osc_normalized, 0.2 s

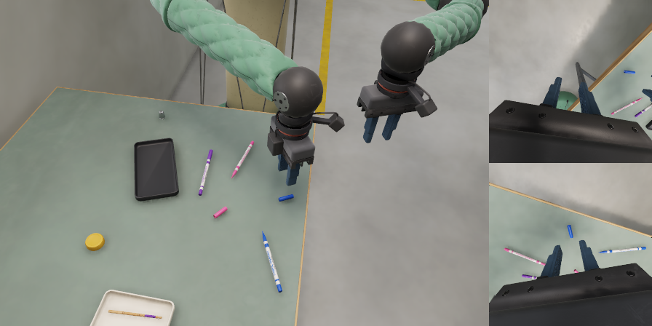R 866 343 93, 0 0 -100, 81 58 0, 34. L 748 512 144, 0 0 -100, 48 -88 0, 34. Camera 1424 411 702, -66 -19 -72, -28 96 0

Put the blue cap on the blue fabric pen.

[0.002, 0.001, -0.113, 0.000, 0.000, 0.000, 0.38, 0.000, 0.005, -0.117, 0.000, 0.000, 0.000, 0.38]
